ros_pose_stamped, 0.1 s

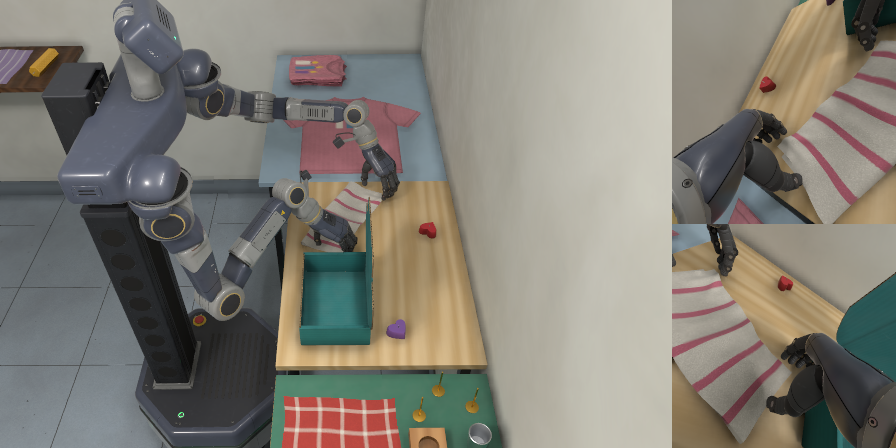R 416 32 29, -5 11 -99, 99 -8 -6, 63, tips 15 8 124, 21 85 125, 4 86 125, -13 86 122, -28 88 110. L 544 252 31, -6 1 -100, -71 70 5, 67, tips 15 -6 125, 21 -87 125, 4 -88 126, -12 -88 121, -27 -87 110. Base. Camera 427 -1057 1178, 0 71 -70, 100 -1 -1
right_pose: {position: {x: 0.4157, y: 0.0318, z: 0.0291}, orientation: {x: -0.735, y: -0.675, z: -0.019, w: 0.058}}
right_gripper: {position: 0.0628}
right_thumb: {thumb_x: 0.0150, thumb_y: 0.0077, thumb_z: 0.1242}
right_index: {index_x: 0.0207, index_y: 0.0853, index_z: 0.1254}
right_middle: {middle_x: 0.0037, middle_y: 0.0857, middle_z: 0.1250}
right_ring: {ring_x: -0.0126, ring_y: 0.0856, ring_z: 0.1218}
right_little: {little_x: -0.0277, little_y: 0.0875, little_z: 0.1095}
left_pose: {position: {x: 0.5435, y: 0.2520, z: 0.0313}, orientation: {x: 0.384, y: -0.923, z: -0.017, w: 0.028}}
left_gripper: {position: 0.0665}
left_thumb: {thumb_x: 0.0151, thumb_y: -0.0058, thumb_z: 0.1247}
left_index: {index_x: 0.0211, index_y: -0.0871, index_z: 0.1254}
left_middle: {middle_x: 0.0043, middle_y: -0.0875, middle_z: 0.1256}
left_ring: {ring_x: -0.0125, ring_y: -0.0882, ring_z: 0.1215}
left_little: {little_x: -0.0269, little_y: -0.0873, little_z: 0.1097}
base: {forward: 0.0000, left: 0.0000, turn_left: 0.000}

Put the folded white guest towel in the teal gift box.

right_pose: {position: {x: 0.4183, y: 0.0330, z: 0.0456}, orientation: {x: -0.734, y: -0.677, z: -0.019, w: 0.058}}
right_gripper: {position: 0.0631}
right_thumb: {thumb_x: 0.0158, thumb_y: 0.0070, thumb_z: 0.1239}
right_index: {index_x: 0.0209, index_y: 0.0847, index_z: 0.1248}
right_middle: {middle_x: 0.0039, middle_y: 0.0864, middle_z: 0.1247}
right_ring: {ring_x: -0.0125, ring_y: 0.0857, ring_z: 0.1217}
right_little: {little_x: -0.0276, little_y: 0.0877, little_z: 0.1095}
left_pose: {position: {x: 0.5459, y: 0.2508, z: 0.0480}, orientation: {x: 0.384, y: -0.923, z: -0.017, w: 0.028}}
left_thumb: {thumb_x: 0.0151, thumb_y: -0.0061, thumb_z: 0.1249}
left_index: {index_x: 0.0213, index_y: -0.0871, index_z: 0.1253}
left_middle: {middle_x: 0.0043, middle_y: -0.0879, middle_z: 0.1256}
left_ring: {ring_x: -0.0125, ring_y: -0.0882, ring_z: 0.1214}
left_little: {little_x: -0.0275, little_y: -0.0900, little_z: 0.1088}
base: {forward: -0.0001, left: 0.0001, turn_left: 0.000}
